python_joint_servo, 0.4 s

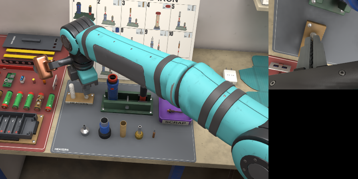R joints -6 22 85 0 73 -73, 858 90 52, 0 0 -100, -98 18 0, 3. Camera 291 373 814, 49 -42 -77, -60 -80 5
arm.servo_j([-0.111, 0.376, 1.485, 0.004, 1.277, -1.280])
arm.gripper.move(0.003)

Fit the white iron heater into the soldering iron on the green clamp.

arm.servo_j([-0.107, 0.351, 1.400, 0.004, 1.387, -1.283])
arm.gripper.move(0.000)
